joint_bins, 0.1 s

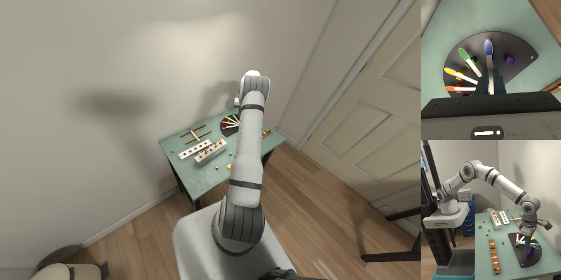R joints 33 56 64 0 60 -3, 640 -376 61, -1 1 -100, -51 -86 0, 9. Torso joints 478. Camera -4 120 706, 60 -25 -76, -39 -92 0

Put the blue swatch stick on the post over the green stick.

128 129 128 128 127 128 0 128
